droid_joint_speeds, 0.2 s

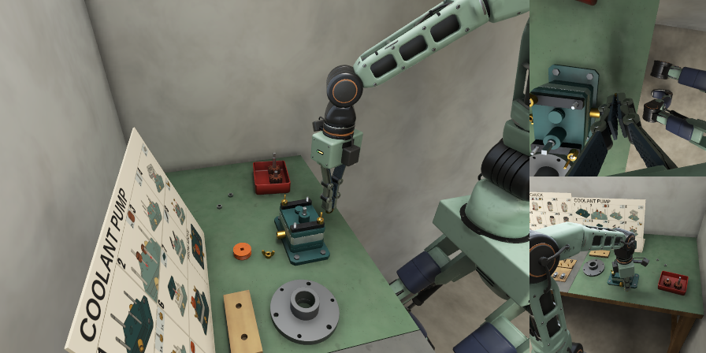R joints -5 9 -24 117 5 54 45, 404 -121 62, 0 0 -100, -93 -38 0, 2. Torso joints 242. Base. Camera 687 426 522, -19 -82 -54, -97 23 -2

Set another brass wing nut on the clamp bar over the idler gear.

[-0.01, -0.03, 0.03, -0.68, -0.05, 0.69, 0.00, 1.00, -0.001, 0.000, 0.000, 0.00]
